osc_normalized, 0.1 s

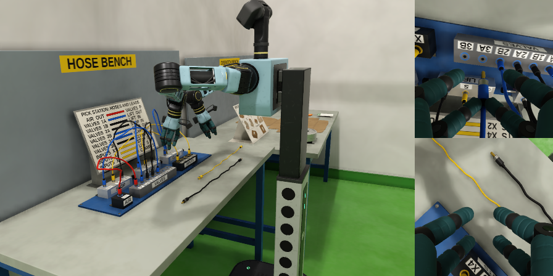R 350 -110 165, -28 -31 -91, -72 69 -1, 20, tips 19 -18 131, 19 18 131, -19 18 131, -19 -18 131. L 423 196 180, 25 4 -97, -15 99 0, 40, tips 19 28 131, 19 -28 131, -19 -10 131, -19 9 131. Base. Camera -350 1401 574, 42 -87 -25, -90 -43 -2

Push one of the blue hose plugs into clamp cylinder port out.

[-0.029, -0.086, -0.031, -0.089, 0.062, 0.123, 0.64, 0.000, 0.000, 0.000, 0.000, 0.000, 0.000, 0.000, 0.000, 0.000, 0.000, 0.000, 0.000, 0.011, -0.007, -0.048, 0.008, -0.021, 0.050, 0.28, 0.000, 0.000, 0.000, 0.000, 0.000, 0.000, 0.000, 0.000, 0.000, 0.000, 0.000, 0.000, 0.000, 0.000, 0.000]
